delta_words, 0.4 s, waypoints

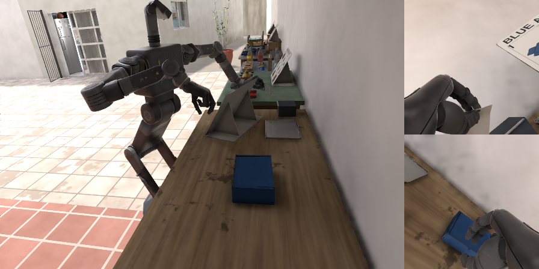R -21 374 1044, 9 100 -2, 98 -9 -16, 24, tips 15 27 125, 24 66 125, 6 66 125, -10 40 66, -22 39 60. L 374 496 1782, 65 46 -60, -33 89 31, 0, tips 15 -41 123, 24 -52 125, 6 -52 125, -10 -43 56, -22 -42 51. Base. Camera 664, -3 42 91, 100 8 0

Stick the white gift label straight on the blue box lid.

R right 0 close 1t500500500i500500501m500499499r500500500l500500500 L left 109 up 39 away 85 cw 1t501491497i498506498m500504498r500500500l500500500 B500500500
